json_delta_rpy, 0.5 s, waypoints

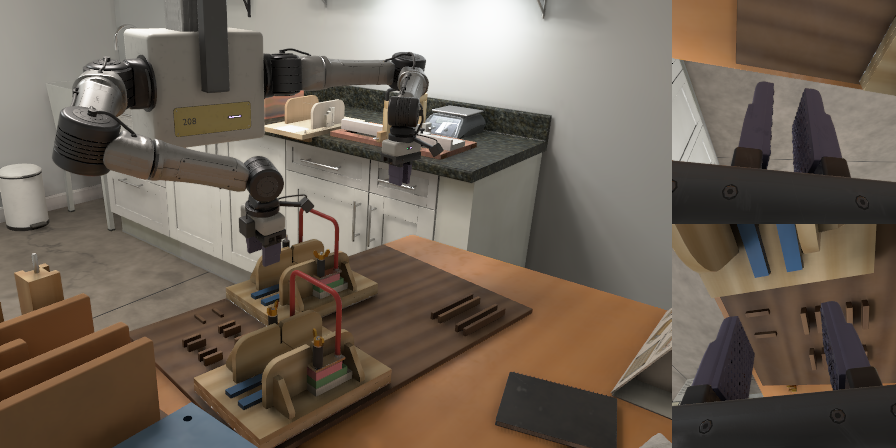R 444 -69 176, -14 8 -99, 99 4 -14, 50. L 378 374 251, 0 0 -100, 9 -100 0, 18. Base. Camera 1475 -659 698, -74 56 -36, 60 80 3

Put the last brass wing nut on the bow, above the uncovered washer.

{"right": {"position": {"x": -23.9, "y": -112.6, "z": -45.9}, "rotation": {"roll": -1.8, "pitch": -3.1, "yaw": 36.9}, "grip": 0.57}, "left": {"position": {"x": -0.1, "y": 0.1, "z": -0.1}, "rotation": {"roll": -0.5, "pitch": -0.8, "yaw": 0.0}}, "base": {"forward": 0.4, "left": 0.1, "turn_left": 0.0}}
